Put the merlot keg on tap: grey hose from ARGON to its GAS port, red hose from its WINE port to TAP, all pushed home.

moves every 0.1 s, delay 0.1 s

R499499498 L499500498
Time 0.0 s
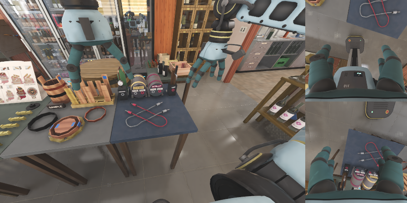C541 R553550342500600500409500459112t519434631i519566631m481566631r481434631e598512282 L469533312500600500591500541112t519566631i519434631m481434631r481566631e442497242 E476540

B501497496
B505490486
B510480472
B516469458
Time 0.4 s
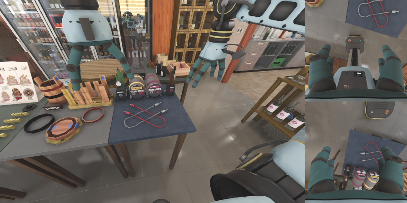C541 R554550343500600500409500459112t519434631i519566631m481566631r481434631e598512283 L469532312501600500591499541112t519566631i519434631m481434631r481566631e443498242 E476540

B520460445
R505502503 B523452435
B524446428
B525443423
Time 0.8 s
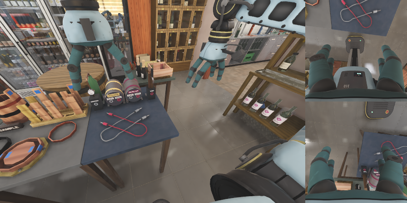C541 R554550343500600500409500459112t519434631i519566631m481566631r481434631e595512282 L469533312501600500591500541112t519566631i519434631m481434631r481566631e441498238 E476540

B525442421
B525443422
B524446427
B523451433
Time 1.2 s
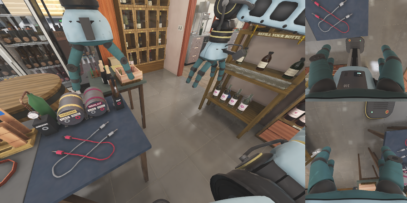C541 R554551342500600500409500459112t519434631i519566631m481566631r481434631e594512281 L469533311500600500591500541112t519566631i519434631m481434631r481566631e440497237 E476540

L498499497 B520458443
B516467454
B511477468
B506487482
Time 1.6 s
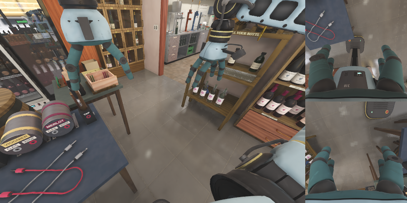C541 R553551342500600500409499459112t519434631i519566631m481566631r481434631e595512281 L469532311500600499591500541112t519566631i519434631m481434631r481566631e440497238 E476540

hold
hold
hold
hold
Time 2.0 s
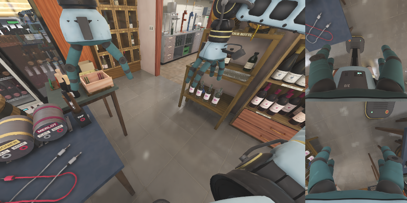C541 R553550342500600500409500459112t519434631i519566631m481566631r481434631e598512282 L469532311500600500591500541112t519566631i519434631m481434631r481566631e442497242 E476540

hold
hold
hold
hold
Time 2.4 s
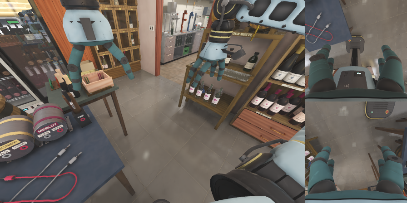C541 R553551342500600500409500459112t519434631i519566631m481566631r481434631e597512282 L469533312500600500591500541112t519566631i519434631m481434631r481566631e442497242 E476540

hold
hold
hold
E502500
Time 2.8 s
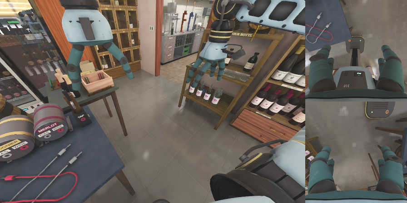C541 R553550342500600500409500459112t519434631i519566631m481566631r481434631e598512282 L469532312500600500591500541112t519566631i519434631m481434631r481566631e443497242 E476540

E517500
E546500
E581500
E612499
